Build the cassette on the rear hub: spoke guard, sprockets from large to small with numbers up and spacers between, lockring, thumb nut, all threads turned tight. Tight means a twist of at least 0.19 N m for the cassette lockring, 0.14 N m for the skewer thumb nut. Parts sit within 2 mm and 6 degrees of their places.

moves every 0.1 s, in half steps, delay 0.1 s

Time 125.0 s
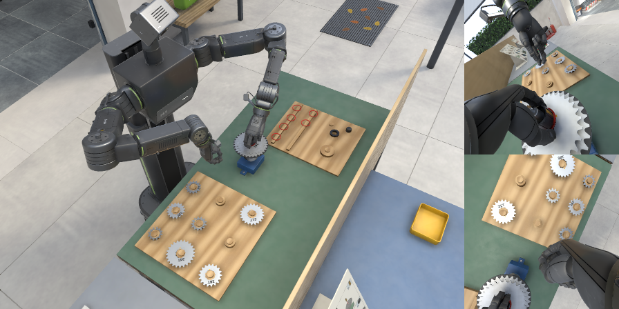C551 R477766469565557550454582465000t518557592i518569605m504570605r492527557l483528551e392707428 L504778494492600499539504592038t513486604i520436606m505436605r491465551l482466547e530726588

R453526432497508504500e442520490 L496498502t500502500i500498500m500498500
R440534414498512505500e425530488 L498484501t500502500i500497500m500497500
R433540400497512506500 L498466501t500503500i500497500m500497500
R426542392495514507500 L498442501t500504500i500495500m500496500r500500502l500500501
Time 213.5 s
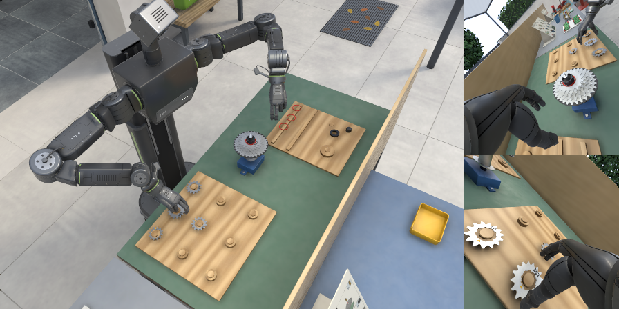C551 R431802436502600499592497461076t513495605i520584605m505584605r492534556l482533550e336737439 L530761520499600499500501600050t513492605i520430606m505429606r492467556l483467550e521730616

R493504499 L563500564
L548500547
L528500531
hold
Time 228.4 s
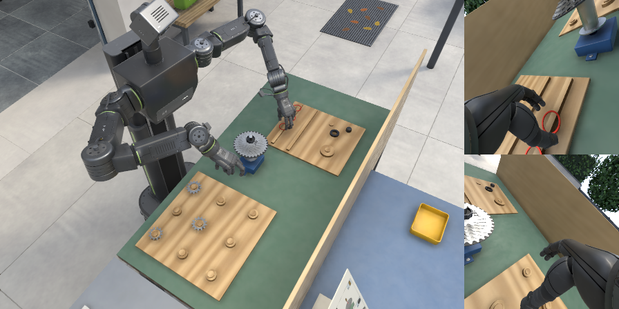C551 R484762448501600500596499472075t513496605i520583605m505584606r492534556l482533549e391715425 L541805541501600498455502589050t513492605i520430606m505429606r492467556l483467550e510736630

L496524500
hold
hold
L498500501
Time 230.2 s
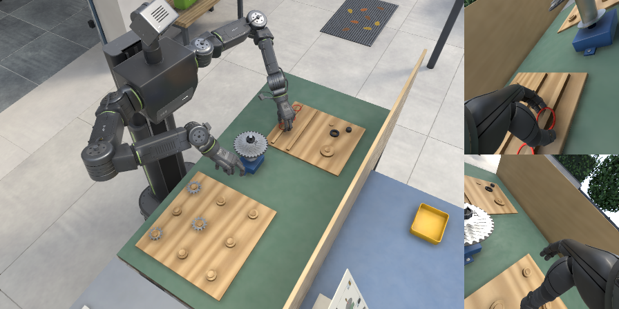C551 R484762448501600500596499472075t513496605i520583605m505584606r492534556l482533549e391715425 L541808541501600498454502589037t513486605i520436605m505437605r492466552l482467547e511736630

L497496499m500503500l500500499
L497486499
L497474499
L498464501
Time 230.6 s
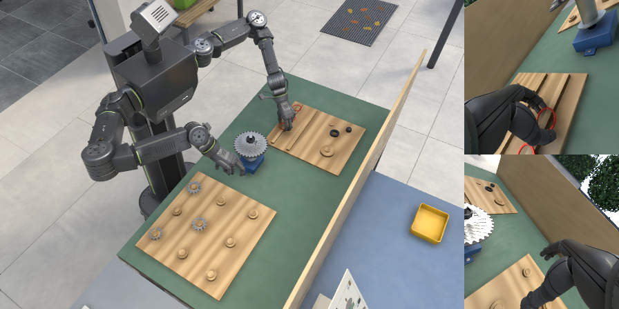C551 R484762448501600500596499472075t513496605i520583605m505584606r492534556l482533549e391715425 L541807541501600498454502589037t513486605i520436605m505437606r492466552l482467546e511736630

L498462501
L498472501m500502499
hold
hold
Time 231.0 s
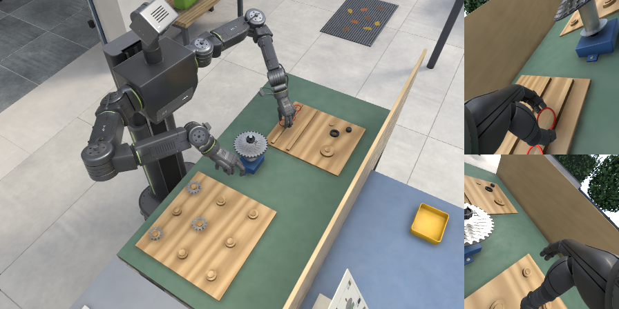C551 R484762448501600500596499472075t513496605i520583605m505584606r492534556l482533549e391715425 L541802541501600498454502589037t513486605i520436605m505437605r492466552l482467546e510735631

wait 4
L497498499r499500499
hold
hold
L491488491500506500500
L483476482500512500500
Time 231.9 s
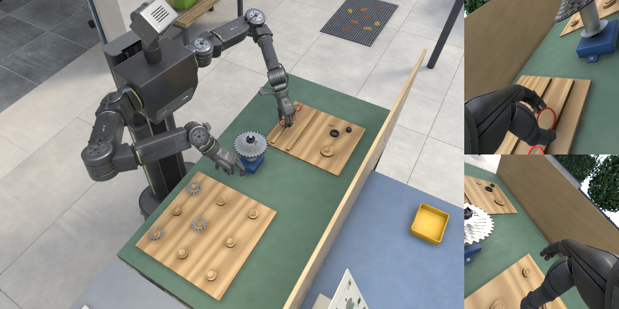C551 R484762448501600500596499472075t513496605i520583605m505584606r492534556l482533549e391715425 L541802541501600498455502589037t513486605i520436605m505437605r491466551l482467546e510735631

L471460468500522500500
L462446455501532502500
L454432443501540502500
L447422435502546504500
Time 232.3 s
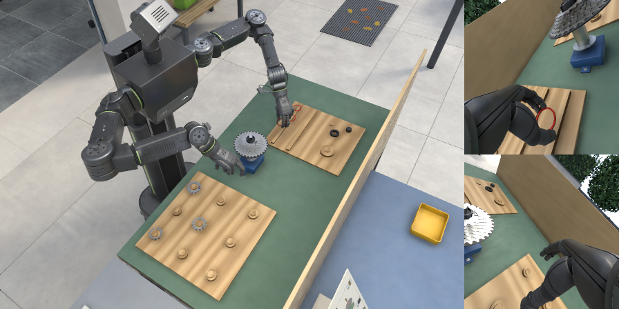C551 R484762448501600500596499472075t513496605i520583605m505584606r492534556l482533549e391715425 L536795535500600498469502595037t513486605i520436605m505437605r491466551l482467546e512735629

L443416431502550504500
L440414430502552504500
L439412428502552504500
L439412428499552503500
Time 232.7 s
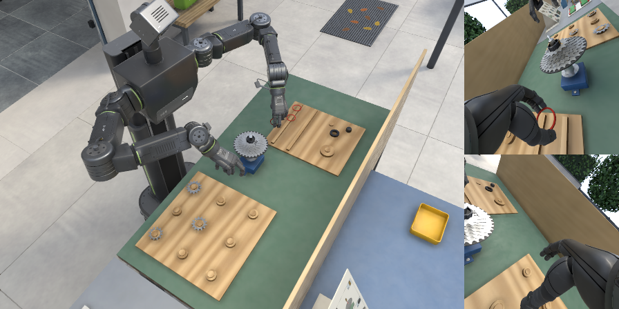C551 R484762448501600500596499472075t513496605i520583605m505584606r492534556l482533549e391715425 L528781524498600500495500600037t513486605i520436605m505437605r491466551l482467546e518735621

L439412428499552503500
Re503500501 L439414428500552504500e544480413
L439420428502550504500
L439428428502548504500
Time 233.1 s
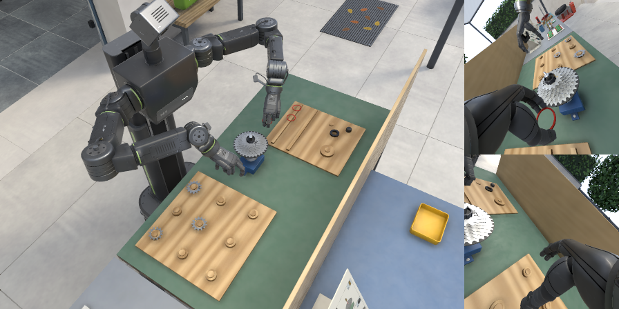C551 R484762448501600500596499472075t513496605i520583605m505584606r492534556l482533549e391715425 L518768512497600501523500597037t513486605i520436605m505437605r491466551l482467546e525733608

L437450425501536502500
L434472424
L436494427
L443510435498504501500
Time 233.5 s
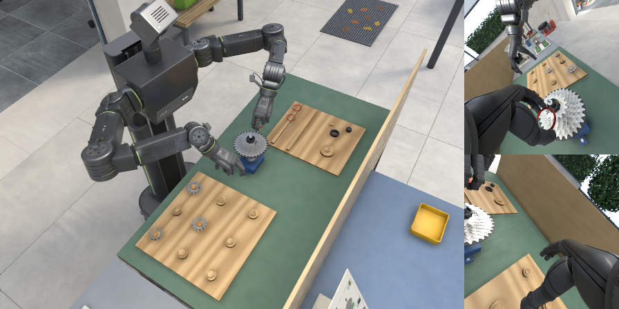C551 R484762448501600500596499472075t513496605i520583605m505584606r492534556l482533549e391715425 L509762500496600503538499592037t513486605i520436605m505437605r491466551l482467546e530730593

L458526452
L473536471
L486540487
L494540497
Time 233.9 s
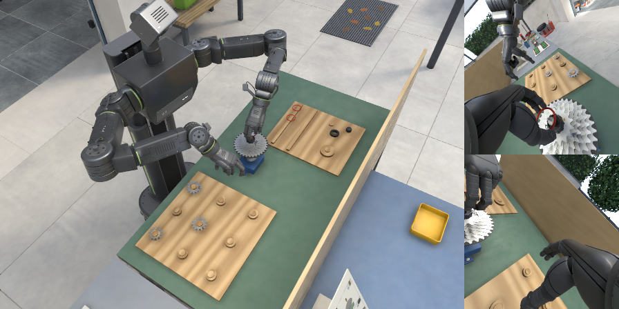C551 R484762448501600500596499472075t513496605i520583605m505584606r492534556l482533549e391715425 L504767494496600502539500592037t513486605i520436605m505437605r491466551l482467546e531732586

L496528500
L498516501
hold
hold
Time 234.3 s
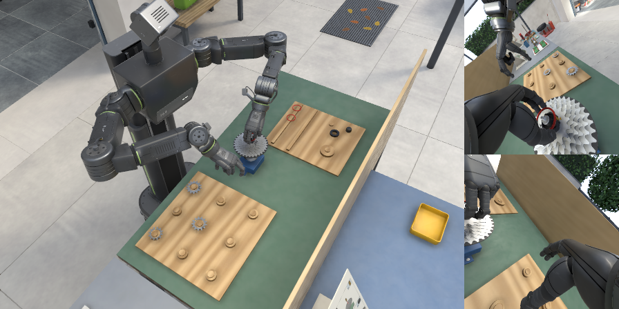C551 R484762448501600500596499472075t513496605i520583605m505584606r492534556l482533549e391715425 L503771494496600502539500592037t513486605i520436605m505437605r491466551l482467546e531734586

hold
hold
hold
hold
L499500503
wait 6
L498500505492500502500e499498514
L499502507484500504500
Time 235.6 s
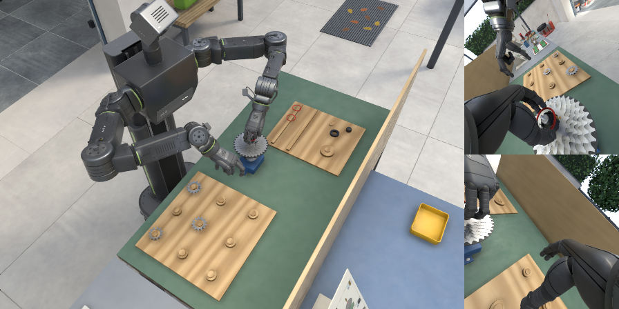C551 R484762448501600500596499472075t513496605i520583605m505584606r492534556l482533549e391715425 L504771494496600502539500592037t513486605i520436605m505437605r491466551l482467546e531734587

L499504512478500505500
L499504512476500506500
L500506509480500506500
L500506504
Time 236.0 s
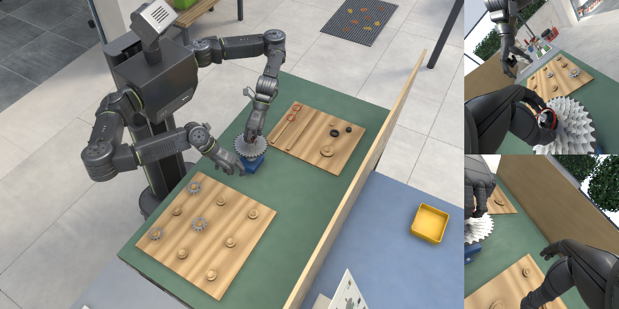C551 R484762448501600500596499472075t513496605i520583605m505584606r492534556l482533549e391715425 L504772495493599489539513591037t513486605i520436605m505437605r491466551l482467546e530736593

L498504501
L496504497
L495502496
L495500496502500499500
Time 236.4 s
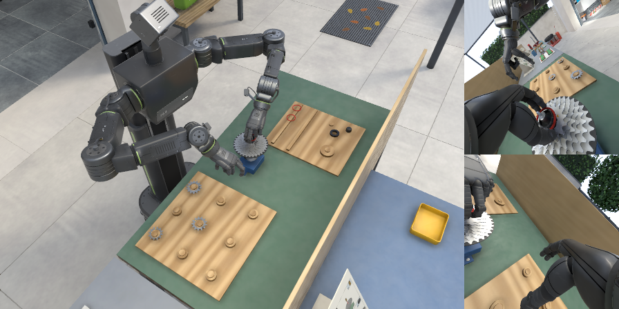C551 R484762448501600500596499472075t513496605i520583605m505584606r492534556l482533549e391715425 L504772495491599487539515591037t513486605i520436605m505437605r491466551l482467546e530737594

L495500496507500496500
L495500496514500492500
L495502496522500490500
L495502496524498490500t501495499m500502500
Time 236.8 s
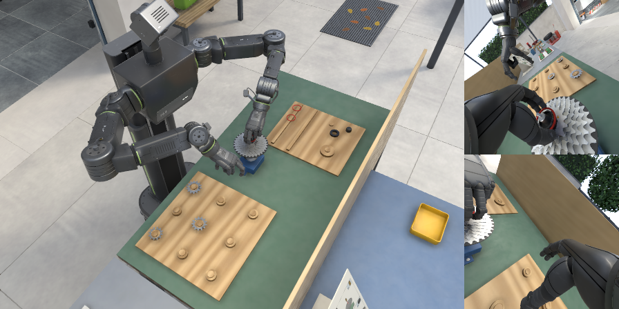C551 R484762448501600500596499472075t513496605i520583605m505584606r492534556l482533549e391715425 L504773494494600493539508592037t513487605i520436605m505437605r491466551l482467546e530736590

L496502497
L498500501509500495500
hold
hold
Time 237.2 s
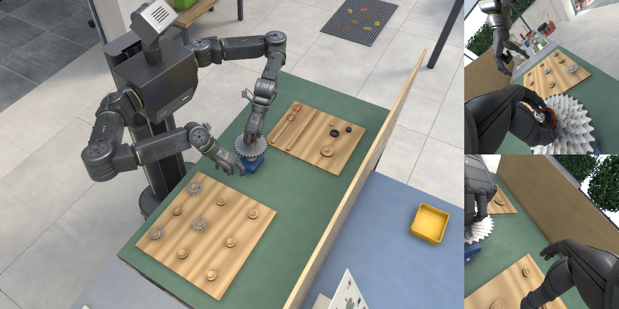C551 R484762448501600500596499472075t513496605i520583605m505584606r492534556l482533549e391715425 L504773494497600500539501592037t513487604i520437605m505437605r491466551l482467546e531734587

hold
R488510504500496500500t500502500i500496500m500498500 Lt500496500m500501500
R477522508500490500500i500498501m500499500 Lt500499500i500501500
R458540515500484500500t500505501i500497501m500498500r500500498l501500499 Lt500501500i500499500m500499500
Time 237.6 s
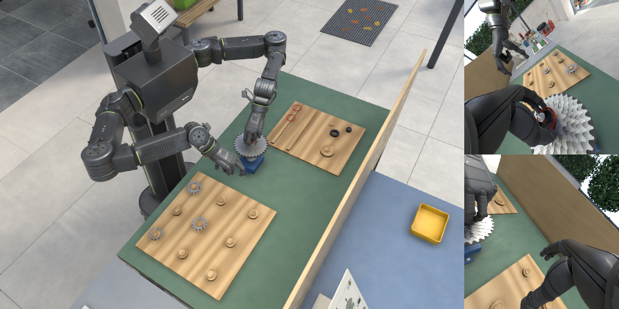C551 R483763448501600500596499473072t513497605i520581605m505583606r492534556l482533549e390716425 L504773494497600501539500592037t513486604i520436605m505437606r491466551l482467546e531734587

R444558523500476500500t500501500i500499500m500501500r499500500l501500501 L496496502t500501500
R428574527500470500500t500503501i500497500m500498500r500500499l501500500 L496486502t500502500i500498500m500498500
R418586533501464497500t500502500r500500498l500501499 L498470501t500503500i500497500m500497500
R410594535501462497500l500500498 L498450501t500505500i500495500m500494500r500500501l500500501
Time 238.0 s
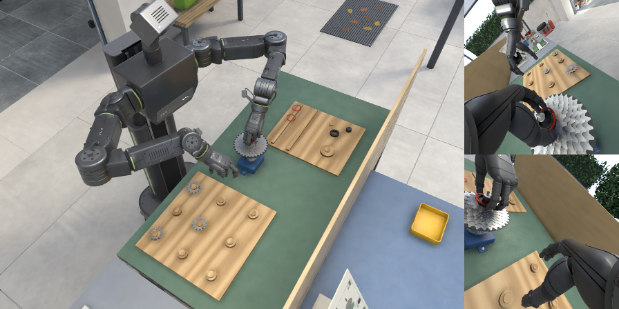C551 R475772451501600500599499486067t513500605i520578606m505582606r492534555l483533549e381723423 L504772494497600501539500592041t513488604i520435605m505435606r491466551l482467546e531734587

R406598537501460497500t500498499i500501500m500499500r500500501l500500501 L502434504500498500500t500503500r500500502
R406598537502460499500t500499500i500500499m500499500 L518436520502494499500r500501502l500501503
R409596537502460499500t500502500i500499500m500497500r500501500l500501500e425540513 L538450541502488499500r500501502
R415590536500464500500t500501500i500501500m500499500r500500501l500500501 L563470564501480497500r500500502
